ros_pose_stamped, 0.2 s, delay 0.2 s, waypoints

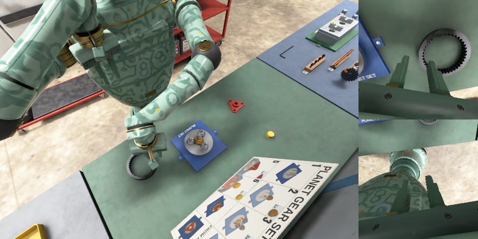R 242 -136 324, 0 0 -100, 19 -98 0, 27. L 435 -132 85, 0 1 -100, -43 -90 -1, 33. Base. Camera 703 -162 690, -48 27 -84, 54 84 -4
right_pose: {position: {x: 0.2416, y: -0.1365, z: 0.3238}, orientation: {x: -0.996, y: -0.094, z: -0.001, w: 0.000}}
right_gripper: {position: 0.0272}
left_pose: {position: {x: 0.4353, y: -0.1322, z: 0.0847}, orientation: {x: -0.976, y: 0.220, z: 0.003, w: 0.006}}
left_gripper: {position: 0.0335}
base: {forward: 0.0000, left: 0.0000, turn_left: 0.000}

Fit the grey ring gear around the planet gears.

right_pose: {position: {x: 0.2419, y: -0.1353, z: 0.3241}, orientation: {x: -0.996, y: -0.090, z: -0.001, w: -0.001}}
left_pose: {position: {x: 0.4351, y: -0.1386, z: 0.0810}, orientation: {x: -0.975, y: 0.220, z: -0.001, w: 0.004}}
base: {forward: 0.0002, left: -0.0003, turn_left: 0.000}
